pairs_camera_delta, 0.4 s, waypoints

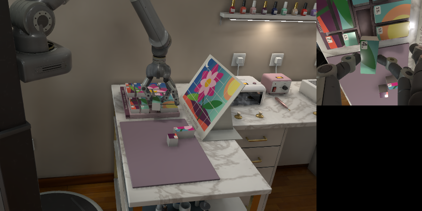R -7 -37 1430, -6 89 45, 100 6 0, 33, tips 0 -30 175, 30 95 176, 0 26 177, -30 95 176. Base. Camera 717, 6 -89 -44

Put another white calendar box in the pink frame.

position x=-11 y=-14 z=+57 rotation rx=+1.3 ry=-10.3 rz=-4.8 grip=-14 thumb thumb_x=+0 thumb_y=+9 thumb_z=-3 index index_x=+0 index_y=+0 index_z=+0 middle middle_x=+0 middle_y=-12 middle_z=-3 ring ring_x=+0 ring_y=+1 ring_z=+0 | base forward=+1 left=+0 turn_left=+0.0
